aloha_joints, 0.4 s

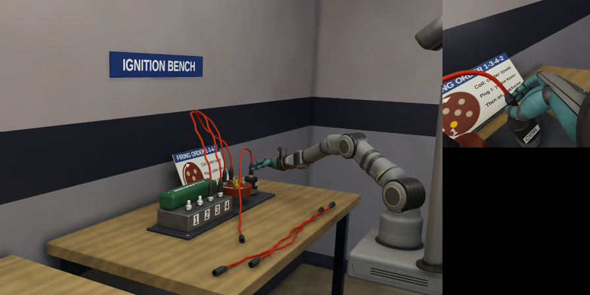R joints 30 55 -4 61 105 31 -36, 716 -250 127, 74 57 -36, 61 -79 0, 18, tips 12 25 104, 15 55 105, 4 55 104. Torso joints 525. Base. Camera -188 1631 556, 48 -86 -16, -87 -50 3
[0.516, 0.957, -0.064, 1.072, 1.826, 0.538, -0.633, 0.22, 0.012, 0.025, 0.104, 0.015, 0.055, 0.105, 0.004, 0.055, 0.104, 0.525, 0.000, 0.000, 0.000]

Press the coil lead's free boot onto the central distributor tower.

[0.595, 0.843, -0.115, 1.161, 1.660, 0.749, -0.605, 0.54, 0.013, 0.012, 0.104, 0.018, 0.067, 0.105, 0.004, 0.068, 0.105, 0.525, 0.000, 0.000, 0.000]
